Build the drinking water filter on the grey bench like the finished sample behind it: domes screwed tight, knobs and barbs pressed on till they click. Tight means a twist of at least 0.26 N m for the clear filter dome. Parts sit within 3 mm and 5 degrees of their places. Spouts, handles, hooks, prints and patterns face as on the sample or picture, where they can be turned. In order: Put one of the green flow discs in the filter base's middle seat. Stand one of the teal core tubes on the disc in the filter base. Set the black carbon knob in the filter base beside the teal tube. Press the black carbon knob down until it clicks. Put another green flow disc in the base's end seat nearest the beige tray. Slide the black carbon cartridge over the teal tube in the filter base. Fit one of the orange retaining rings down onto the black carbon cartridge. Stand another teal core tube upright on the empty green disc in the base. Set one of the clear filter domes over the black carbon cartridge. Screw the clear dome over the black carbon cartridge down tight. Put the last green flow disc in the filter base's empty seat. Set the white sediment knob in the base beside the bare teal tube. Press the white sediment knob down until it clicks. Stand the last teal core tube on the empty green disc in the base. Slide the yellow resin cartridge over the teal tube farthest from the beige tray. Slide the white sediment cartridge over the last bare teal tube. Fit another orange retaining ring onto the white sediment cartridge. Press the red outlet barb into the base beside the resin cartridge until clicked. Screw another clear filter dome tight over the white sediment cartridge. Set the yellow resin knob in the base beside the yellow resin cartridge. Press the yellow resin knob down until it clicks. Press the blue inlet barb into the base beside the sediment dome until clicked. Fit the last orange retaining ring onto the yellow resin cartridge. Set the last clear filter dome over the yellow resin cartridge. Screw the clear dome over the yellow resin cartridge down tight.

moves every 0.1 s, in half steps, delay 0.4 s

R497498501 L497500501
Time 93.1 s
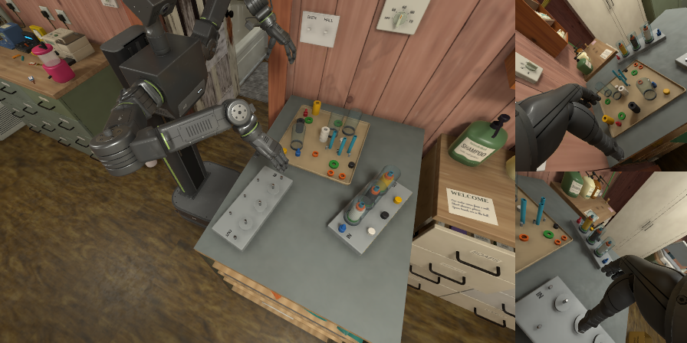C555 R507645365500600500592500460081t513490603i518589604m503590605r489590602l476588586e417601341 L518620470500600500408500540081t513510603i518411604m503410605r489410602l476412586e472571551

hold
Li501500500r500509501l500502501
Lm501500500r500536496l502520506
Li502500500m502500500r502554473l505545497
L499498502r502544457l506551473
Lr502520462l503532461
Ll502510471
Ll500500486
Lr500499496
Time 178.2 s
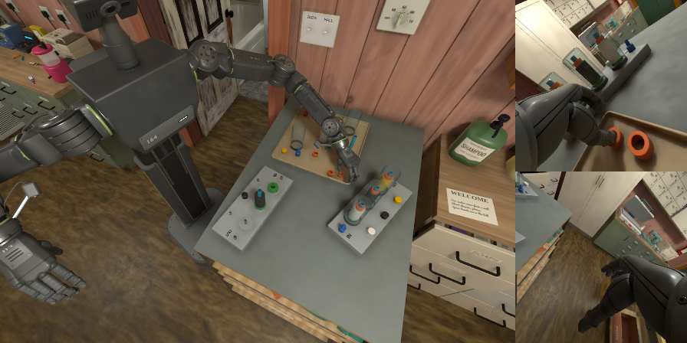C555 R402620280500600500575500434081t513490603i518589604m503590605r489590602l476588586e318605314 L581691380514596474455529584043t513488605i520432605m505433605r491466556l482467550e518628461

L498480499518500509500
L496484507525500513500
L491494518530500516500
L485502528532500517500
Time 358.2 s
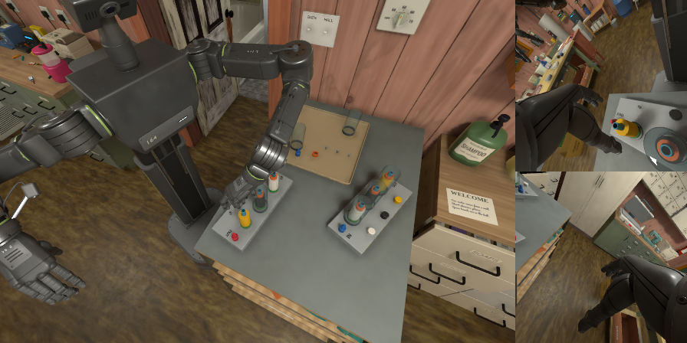C555 R402620279500600500575500434081t513490603i518589604m503590605r489590602l476588586e318605314 L486650335507600498594494535073t513504605i520418606m506418605r492466555l482468549e527590411

L568508622501450503500e472518661
L568512622501452503500
L568512622501452503500
L568514622502450504500
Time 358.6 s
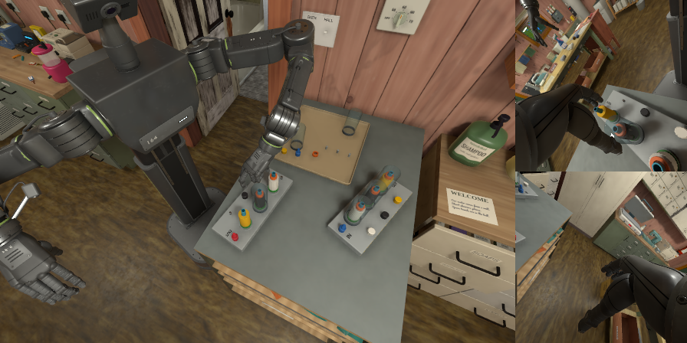C555 R402620279500600500575500434081t513490603i518589604m503590605r489590602l476588586e318606314 L497648354506600499580496559074t513504605i520418606m506418605r492466555l482468550e529588437

L568512622501450503500
L568512622501450503500
L568512622501450503500
L568512622502450501500
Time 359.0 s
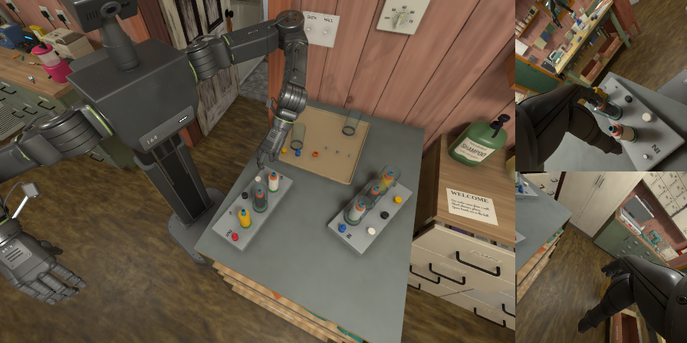C555 R402620279500600500575500434081t513490603i518589604m503590605r489590602l476588586e318605314 L508649373504600500561497579074t513504605i520418606m506418605r492466555l482468550e524592463

L568514622502450501500e404544584
L570516623502450501500e404546572
L569518620499450502500e410542559
L565528615499452502500
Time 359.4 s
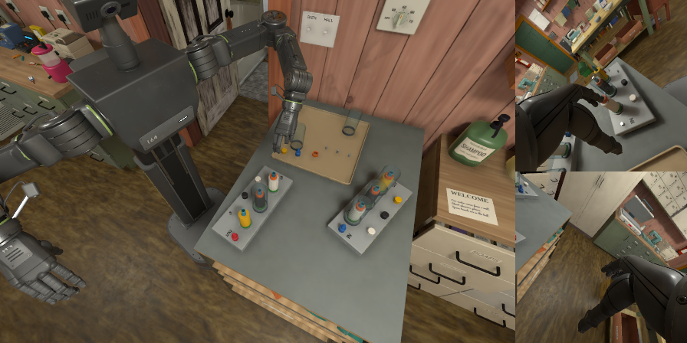C555 R402620280500600500575500434081t513490603i518589604m503590605r489590602l476588586e318605314 L518651392502600500537499593074t513504605i520418606m506418605r492466555l482468550e510599484

L558540604502454501500
L543550578502462501500
L526552549502474501500
L513540524501486498500
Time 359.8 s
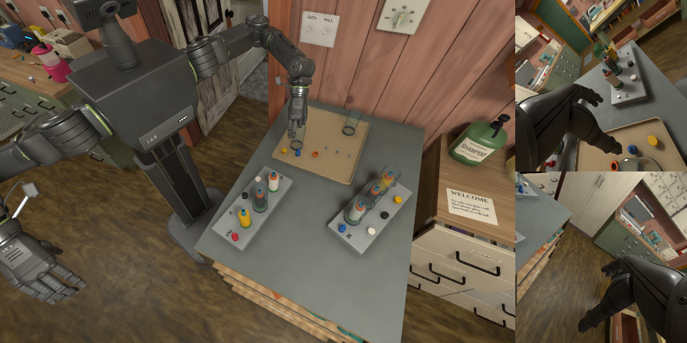C555 R402620280500600500575500434081t513490603i518589604m503590605r489590602l476588586e318605314 L530653411501600500510500599074t513504605i520418606m506418605r492466555l482468550e495606496

hold
L500508504501498498500
hold
hold
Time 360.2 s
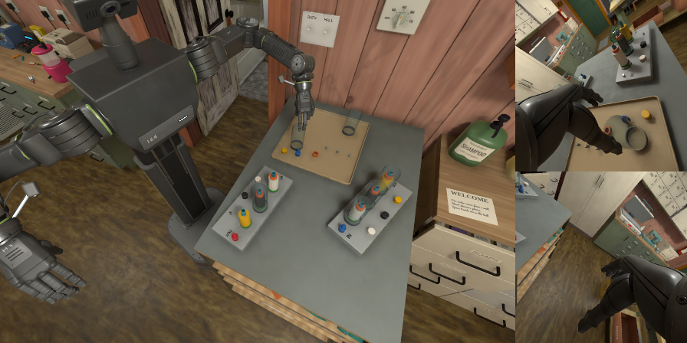C555 R402620280500600500575500434081t513490603i518589604m503590605r489590602l476588586e318605314 L537660425500600500488500599074t513504605i520418606m506418605r492466555l482468550e486609501

hold
hold
hold
hold
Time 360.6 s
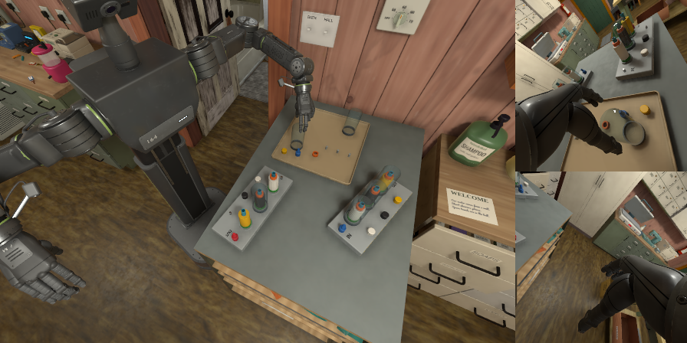C555 R402620280500600500575500434081t513490603i518589604m503590605r489590602l476588586e318605314 L538663426500600500486500599074t513504605i520418606m506418605r492466555l482468550e486609501

L499500497
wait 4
L499518502t500496500i500504500m500505500
L499534502
L499544502i500504500m500505500e504506498
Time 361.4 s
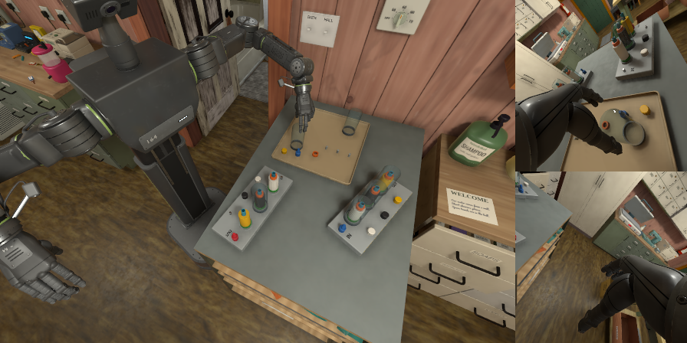C555 R402620280500600500575500434081t513490603i518589604m503590605r489590602l476588586e318605314 L538663426500600500486500599074t513504605i520418606m506418605r492466555l482468550e486609501

L499540502t500497500i500504500m500505500
L499526502m500505500
L499514502t500497500i500504500m500505500
Li500504500m500505500
Lt500497500m500505500
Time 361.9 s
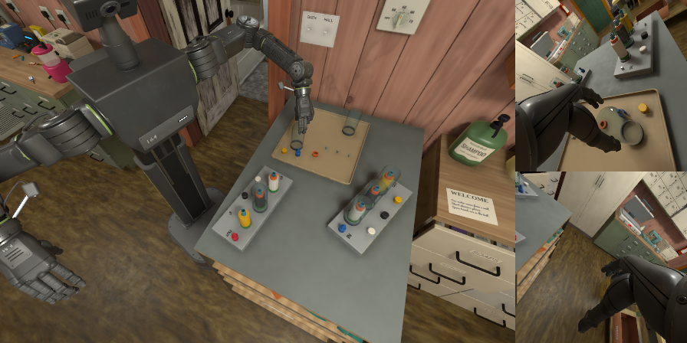C555 R402620280500600500575500434081t513490603i518589604m503590605r489590602l476588586e318605314 L538667426500600500486500599065t513500605i520422606m505422605r492466555l482468550e487609501

Li500504500m500505500
Lt500498500i500504500m500501500
Lt500502500i500504500
Li500504500
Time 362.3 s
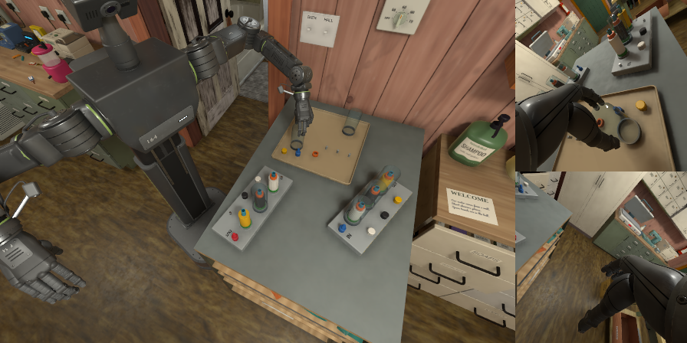C555 R402620280500600500575500434081t513490603i518589604m503590605r489590602l476588586e318605314 L538670426500600500486500599057t513497605i520427606m505428605r492466555l482468550e487610501

Lt500498500i500501500m500502500
Lt500487500i500504500m500506499r500500499l500499499
Lt501478499i499508499m500510498r500500497l500500498
Lt501477498i499511498m500511497l501500498
Lt501478497i499512498m499513497l501500498
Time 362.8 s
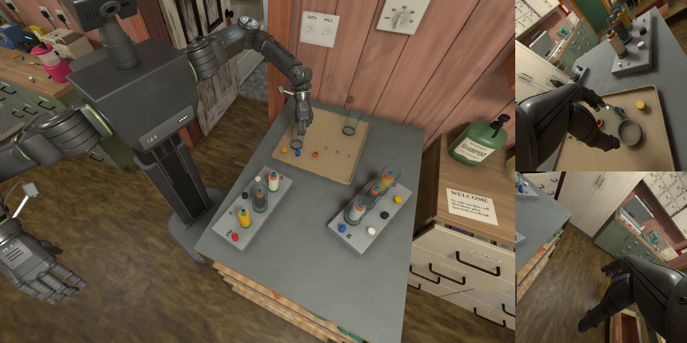C555 R402620280500600500575500434081t513490603i518589604m503590605r489590602l476588586e318605314 L538670426500600500486500599054t513498605i520431606m505430606r492466555l482468550e487610501

Lr500500498l501499498
Lt501478497r500500498l500500498
Lm500511497r500500498l500500498
hold
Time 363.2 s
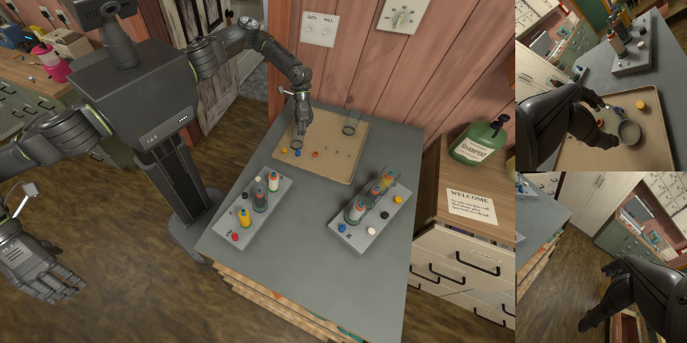C555 R402620280500600500575500434081t513490603i518589604m503590605r489590602l476588586e318605314 L538670426500600500486500599050t513495605i520432605m506432605r492466552l482467548e487610501

Lr500500498l500500498
L500494500
L500472500
L499444497r499499499l500499499
L493412489500496500500
L487390476500490500500
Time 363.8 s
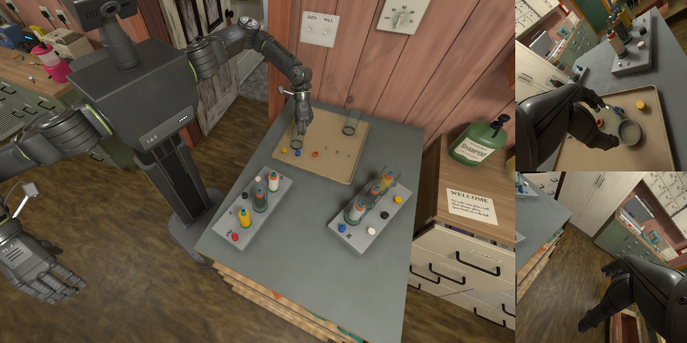C555 R402620280500600500575500434081t513490603i518589604m503590605r489590602l476588586e318605314 L538670426500600500486500599050t513495605i520433605m505433605r492467550l482467545e487610501

L474386451500486500500e509494496
L463396426500484500500t500477498r500499499l500499500e525494490
L453414405500484500500
L448428393500482500500
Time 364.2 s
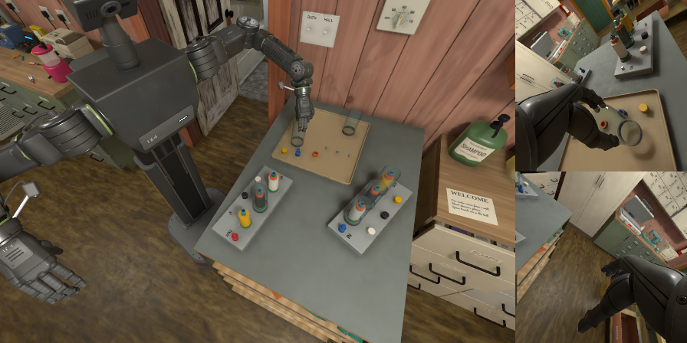C555 R402620280500600500575500434081t513490603i518589604m503590605r489590602l476588586e318605314 L538664425500600500485500599049t513495605i520434605m505432605r492466548l482466543e486609501

L443440386499482502500
L441448382497482501500
L440452379497482501500
L440454379497482501500
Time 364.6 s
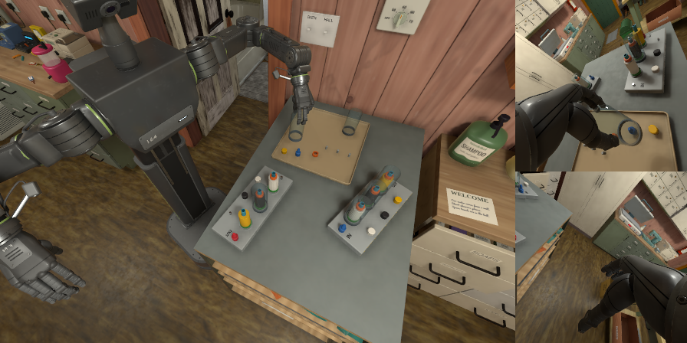C555 R402620280500600500575500434081t513490603i518589604m503590605r489590602l476588586e318605314 L533646415500600501477500597049t513495605i520434605m505432605r491465547l482465543e489608500

L440454379499482502500
L439454381497482501500
L441462382497482501500
L443476390497484501500e566438365
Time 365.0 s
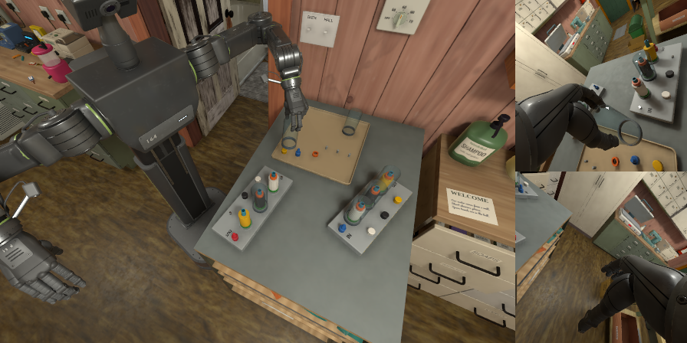C555 R402620280500600500575500434081t513490603i518589604m503590605r489590602l476588586e318605314 L524637397501600501468499595049t513495605i520434605m505432605r491465547l482465543e503601491

L455500416497486501500
L471520447
L486524477
L494516494
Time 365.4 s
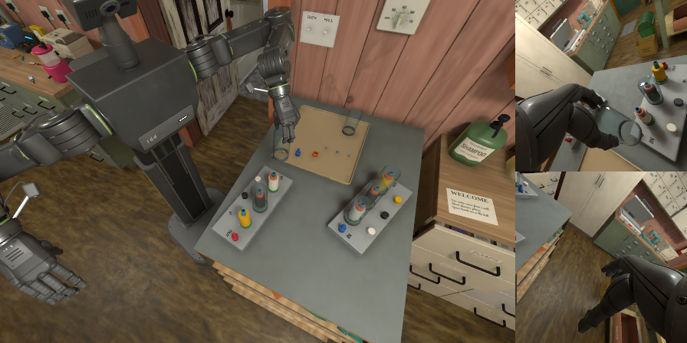C555 R402620279500600500575500434081t513490603i518589604m503590605r489590602l476588586e318605314 L515630377500600501458499591049t513495605i520434605m505432605r491465547l482465543e519591472

hold
hold
hold
hold
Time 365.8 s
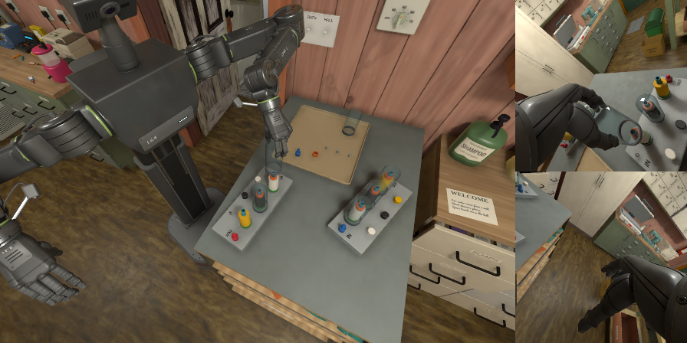C555 R402620279500600500575500434081t513490603i518589604m503590605r489590602l476588586e318605314 L509632365500600500453500588049t513495605i520434605m505432605r491465547l482465543e525586458

L498514499501500498500
L499534497502498497500
L499558497
L498576499502500497500
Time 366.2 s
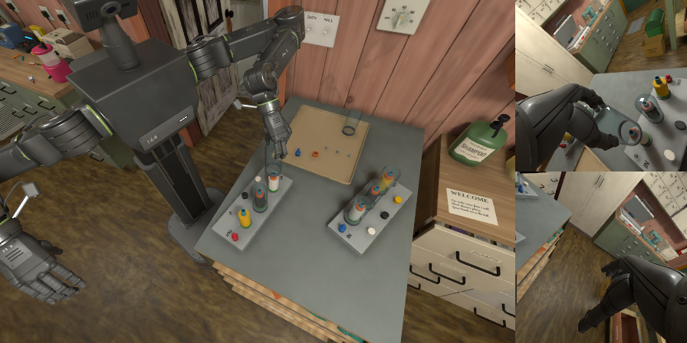C555 R402620279500600500575500434081t513490603i518589604m503590605r489590602l476588586e318605314 L509633365500600500453500588049t513495605i520434605m505432605r491465547l482465543e525587458

L497590501
L498598503
L498596503500500500500e507540485
L498588503e507532485
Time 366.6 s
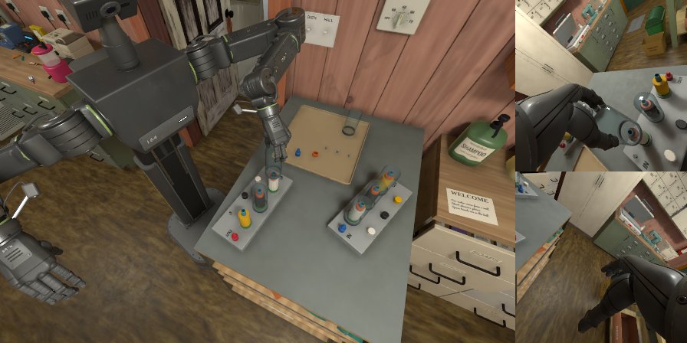C555 R402620279500600500575500434081t513490603i518589604m503590605r489590602l476588586e318605314 L509637365501600501452500588049t513495605i520434605m505432605r491465547l482465543e526588456

L498570503e504526486
L498550503500506500500
L499528502500532500500
L499512502502562501500
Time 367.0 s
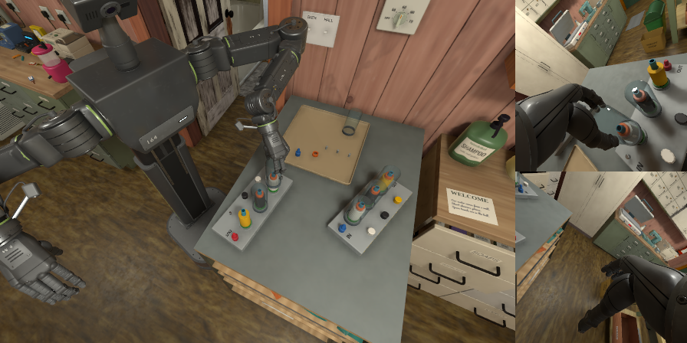C555 R402620279500600500575500434081t513490603i518589604m503590605r489590602l476588586e318605314 L509652364502600501453500588049t513495605i520434605m505432605r491465547l482465543e527595453

L500504504502584501500
L501504503502594501500
L501502503501598503500
L503502502501594503500
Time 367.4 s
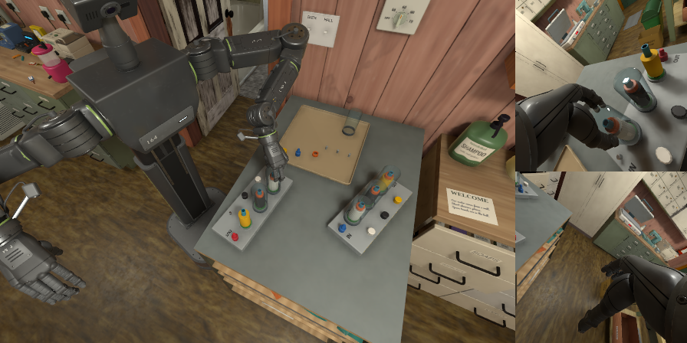C555 R402620279500600500575500434081t513490603i518589604m503590605r489590602l476588586e318605314 L509662364502600502456499590049t513495605i520434605m505433605r491465547l482465543e528598452

L504500500499568502500e503480483
L504500500497540501500
hold
Lt497476498i498509499m501510499r500499499
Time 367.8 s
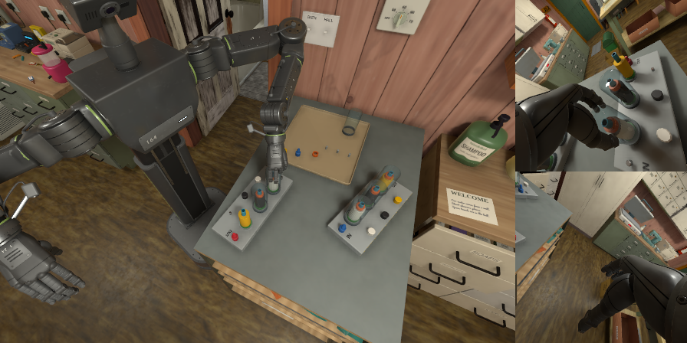C555 R402620279500600500575500434081t513490603i518589604m503590605r489590602l476588586e318605314 L509662365502600503504497600049t513495605i520434605m505433604r491465547l482465543e526595456

L503502499
hold
Lt498488500i499505500m500505499
L503500499t500500499i501500500m499500500r500501500
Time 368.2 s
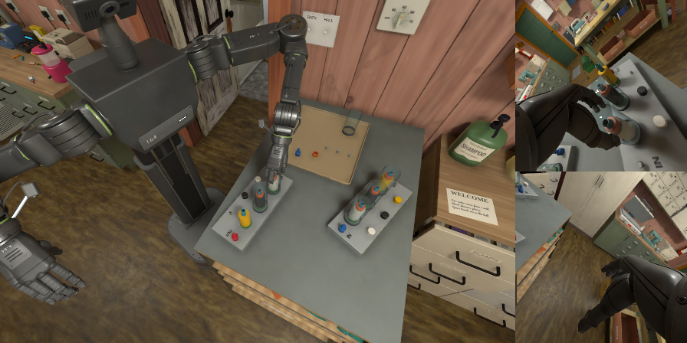C555 R402620280500600500575500434081t513490603i518589604m503590605r489590602l476588586e318605314 L509662365502600501533498594049t515496605i520434605m505433604r491465547l482465543e527593455

L503484502496500500500t500501500i500499500m499499500
L506458506486500501500t500501500i500498500m500498500
L503446499476498497500t499501501i500498500m500498500
L491452485471498494500t500502500i500498500m500497500
L486474477469498493500t499504500i500491500m500492500r500500501l500500501
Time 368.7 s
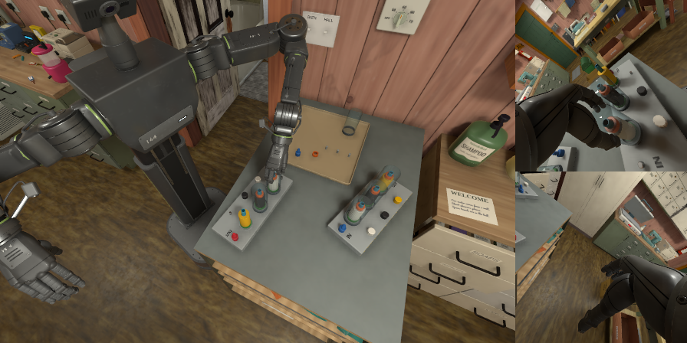C555 R402620280500600500575500434081t513490603i518589604m503590605r489590602l476588586e318605314 L509662365502600501534498594051t515497605i520433605m506433605r492464547l482465543e527593454

L488492481472498492500t498502500r500501505l501502503
L501502487475498494500t498500500r500501504l500502504
L519504488t499497500m500498500l500501502
L527504479t499496500m500499500r500499503l500500501
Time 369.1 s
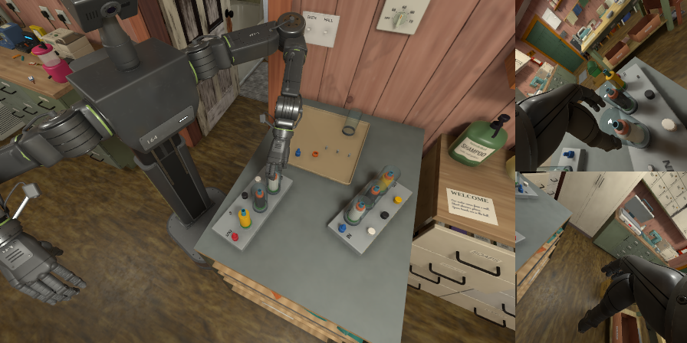C555 R402620279500600500575500434081t513490603i518589604m503590605r489590602l476588586e318605314 L510656364503600491533507594056t515499605i520431605m505430605r492465547l482465543e525593460

L525506464l500500501e514490462
L508506453t499496500r500499503
L488506450t500496500r500500502l500500501
L468506460l501500501
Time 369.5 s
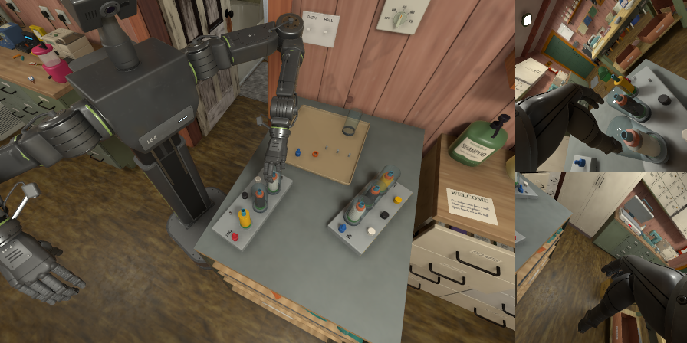C555 R402620279500600500575500434081t513490603i518589604m503590605r489590602l476588586e318605314 L509655360507597478533519593067t513503605i520423605m505423605r492466551l482467547e524595461

L455506475r500501501l501500501
L449504495t501497500l500500501
L448504515t502496500l500500502
L457504532
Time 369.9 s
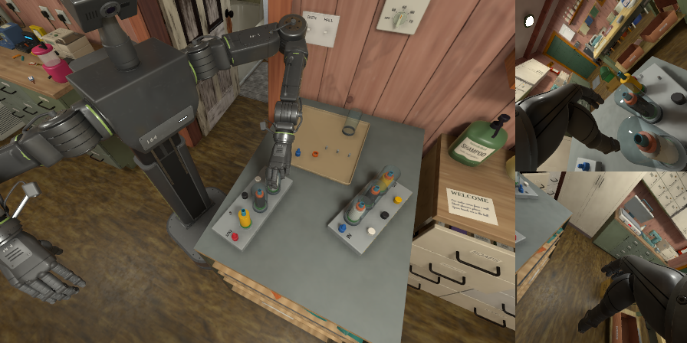C555 R402620280500600500575500434081t513490603i518589604m503590605r489590602l476588586e318605314 L512655354507597477533519593065t512500604i520423605m505423605r492465554l482467548e527593454

L471504548t504498501
L490504555
L510504556t505501501
L530504547t504504500
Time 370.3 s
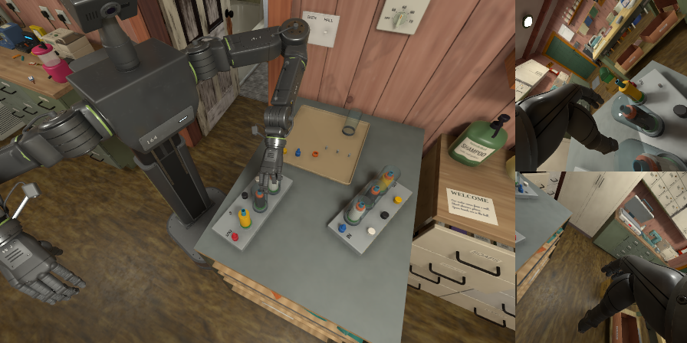C555 R402620279500600500575500434081t513490603i518589604m503590605r489590602l476588586e318605314 L504655351508597477533519592063t510498604i520422605m505423605r492466555l482467549e528594451

L547506531t503506500
L555506510t501508500e494490513
L553506490t499507500e504486486
L544508471t498506500
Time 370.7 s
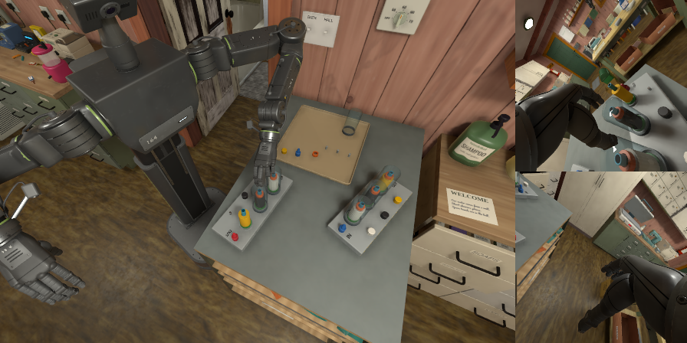C555 R402620279500600500575500434081t513490603i518589604m503590605r489590602l476588586e318605314 L501655358508597476533520592057t513493605i520422605m505423605r492466555l482467550e526596459

L531508458t497504499
L511508451
L491508450t497500500
L471506459t498497500
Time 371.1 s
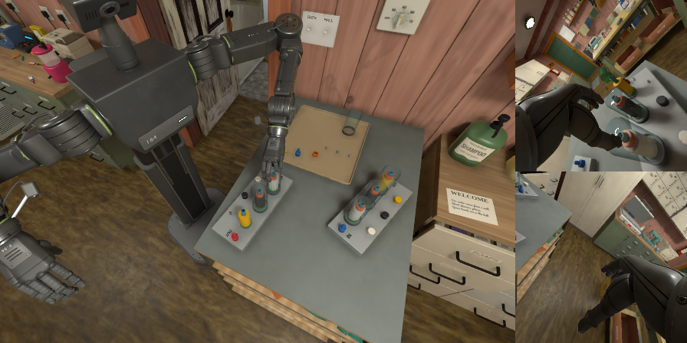C555 R402620280500600500575500434081t513490603i518589604m503590605r489590602l476588586e318605314 L509655361507597477533520592063t516499605i520422605m505423605r492466555l482467550e524595462

L456506473
L448506494t501494501
L447504514t503495501
L456504534t505496501
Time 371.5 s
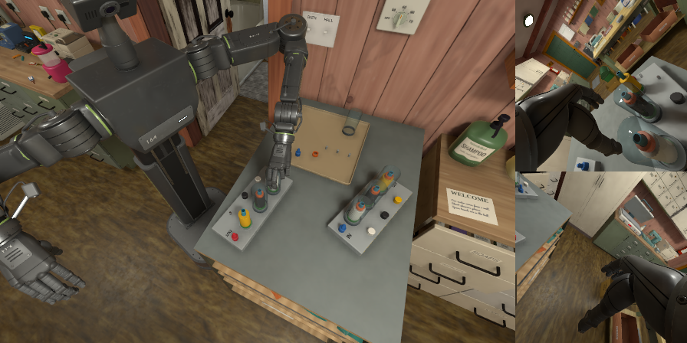C555 R402620279500600500575500434081t513490603i518589604m503590605r489590602l476588586e318605314 L512655354508597477533519593069t513504604i520422605m505423605r492466555l482467550e527593454

L471504548t506497501
L490504555t506499501
L511504554t506500500
L528506546t506503500
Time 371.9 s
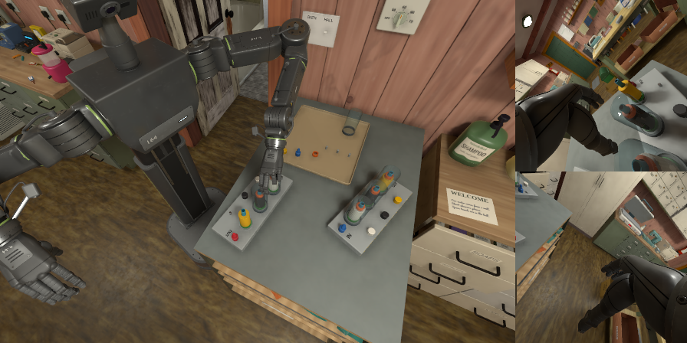C555 R402620279500600500575500434081t513490603i518589604m503590605r489590602l476588586e318605314 L504656351508597477533519592065t508500604i520422605m505423605r492466555l482467550e528594451

L544506532e486488531
L551506512t503506500
L554506493t501507500
L546508474t498507499
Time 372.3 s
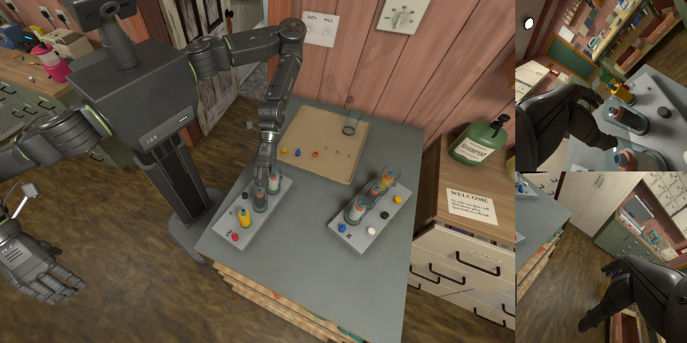C555 R402620279500600500575500434081t513490603i518589604m503590605r489590602l476588586e318605314 L501656358508597476533520592059t512494605i520422605m505423605r492466555l482467550e526596458

L533508457
L514508450t496502500
L491508450
L471508459t497498500
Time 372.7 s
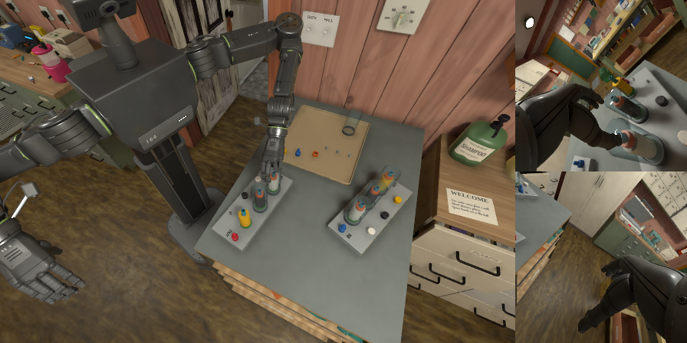C555 R402620280500600500575500434081t513490603i518589604m503590605r489590602l476588586e318605314 L508656361507597477533520592062t518498605i520422605m505423605r492466555l482467550e524594462

L457506471t498496500
L450506490t500494501
L449506511t502495501
L458504530t504495501
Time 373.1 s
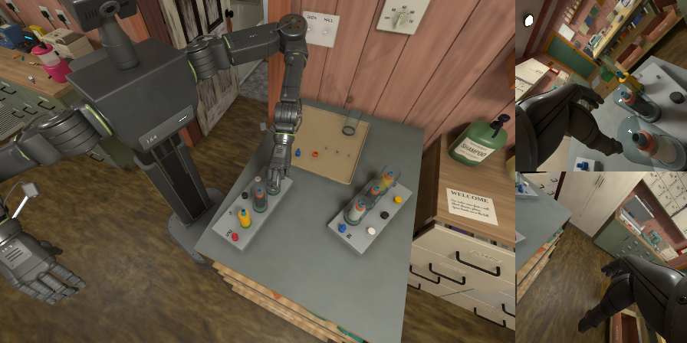C555 R402620279500600500575500434081t513490603i518589604m503590605r489590602l476588586e318605314 L512656354507597477533519593069t514504604i520422605m505423605r492466555l482467550e527593454

L475504545
L489504545t507497501
L499504532t507500501
hold
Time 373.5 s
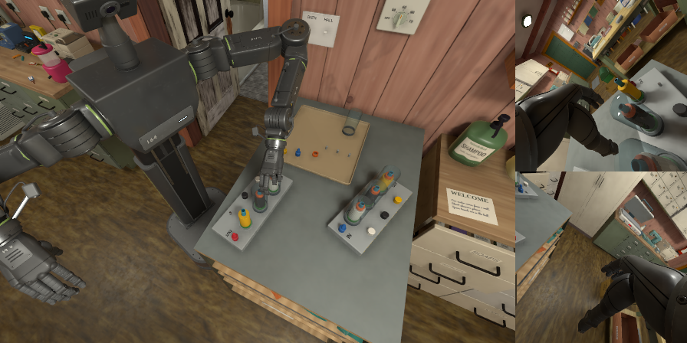C555 R402620279500600500575500434081t513490603i518589604m503590605r489590602l476588586e318605314 L505656351508597477533519593066t508501604i520422605m505423605r492466555l482467550e528594450

Lt506504500
hold
Lt504504499
hold
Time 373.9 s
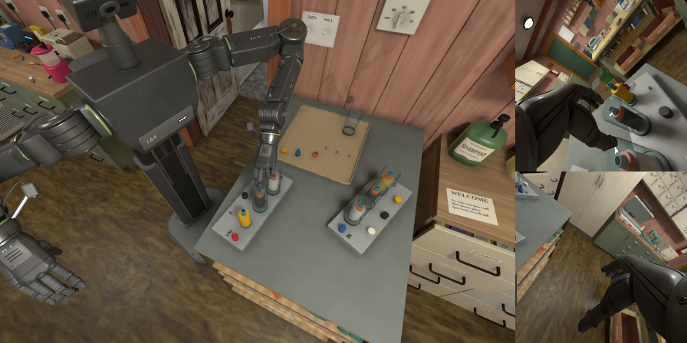C555 R402620279500600500575500434081t513490603i518589604m503590605r489590602l476588586e318605314 L501656357508597476533520592059t511495605i520422605m505423605r492466555l482467550e526596456

hold
hold
hold
L501504503t503500501i500501500
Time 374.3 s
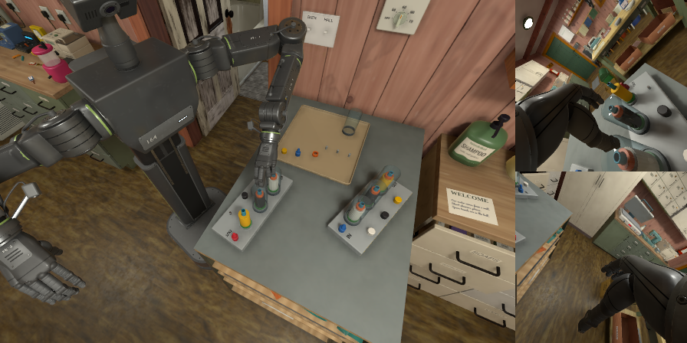C555 R402620279500600500575500434081t513490603i518589604m503590605r489590602l476588586e318605314 L502656357508597477533520592063t513498605i520422605m505423605r492466555l482467550e526596457

L507498507508494502500t503503501i500498500m500498500
L515492514516488505500e499478497
L525492525523484509500m500498500
L531492533526482511500t499501500
L534500537528480512500t497499500
